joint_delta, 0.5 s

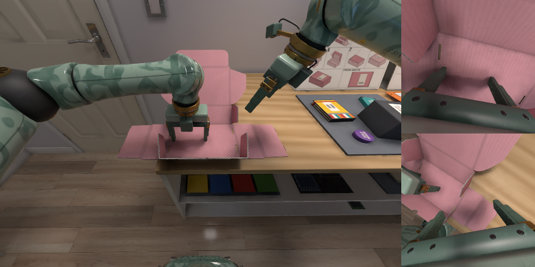R joints 114 46 -75 104 137 -111 51, 539 -171 989, 13 27 -95, 71 -69 -10, 110. L joints 110 19 -91 99 128 -109 115, 504 36 865, 1 0 -100, 0 -100 0, 95. Torso joints 180. Base. Head 0 49. Camera 218 0 1209, 66 0 -75, 0 -100 0

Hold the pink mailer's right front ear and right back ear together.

R521354463386597325271501 L491501498500491505497501 B500500500
